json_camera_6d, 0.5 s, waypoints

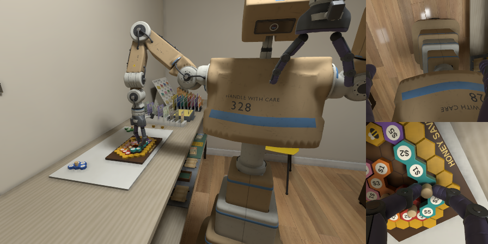R -210 103 895, 0 95 32, 67 24 -71, 9, tips 0 -13 145, 0 12 146. L 292 -98 416, 1 95 33, -94 -11 33, 126, tips 0 75 146, 0 -74 147. Base. Camera 455, 0 -95 -33
{"right": {"position": [-0.210, 0.103, 0.895], "rotation": [0.746, -0.217, 0.630, 0.666, 0.239, -0.707], "gripper": 0.009, "thumb": [0.000, -0.013, 0.145], "index": [0.000, 0.012, 0.146]}, "left": {"position": [0.292, -0.098, 0.416], "rotation": [-0.348, 0.308, -0.886, -0.937, -0.108, 0.331], "gripper": 0.126, "thumb": [0.000, 0.075, 0.146], "index": [0.000, -0.074, 0.147]}, "base": [0.000, 0.000, 0.000]}

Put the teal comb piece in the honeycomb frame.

{"right": {"position": [-0.210, 0.115, 0.899], "rotation": [0.729, -0.226, 0.646, 0.684, 0.236, -0.690], "gripper": 0.000, "thumb": [0.000, -0.003, 0.141], "index": [0.000, -0.003, 0.139]}, "left": {"position": [0.292, -0.098, 0.416], "rotation": [-0.348, 0.307, -0.886, -0.937, -0.109, 0.330], "gripper": 0.126, "thumb": [0.000, 0.075, 0.146], "index": [0.000, -0.074, 0.147]}, "base": [0.000, 0.000, 0.000]}
